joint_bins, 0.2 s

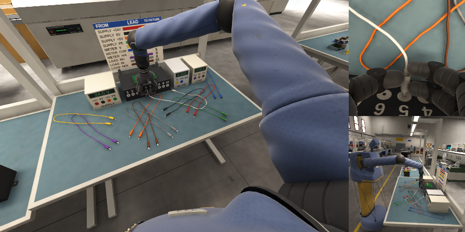R joints 103 16 -117 82 -67 12 55, 892 -37 51, 7 0 -100, -19 98 -1, 3, tips 0 -15 160, 15 9 160, -15 12 161. Torso joints 681. Base. Head -15 48. Camera 134 -24 644, 64 -17 -75, -26 -97 0

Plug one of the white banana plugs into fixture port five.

128 127 128 125 128 129 126 0 128 128 128 128 128 128 128 128 128 128 128 128 128 128 128
